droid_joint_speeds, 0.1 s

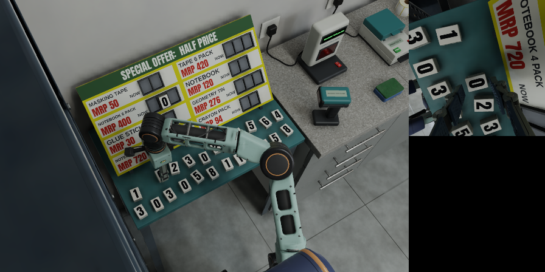R joints 14 50 80 78 -49 90 -38, 504 260 55, 0 0 -100, 99 15 0, 50. Torso joints 178. Base. Camera -84 331 1334, 45 -17 -87, -33 -94 2

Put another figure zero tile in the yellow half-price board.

[0.02, 0.01, -0.01, 0.03, -0.01, -0.03, 0.00, 0.64, 0.000, 0.000, 0.000, 0.00]
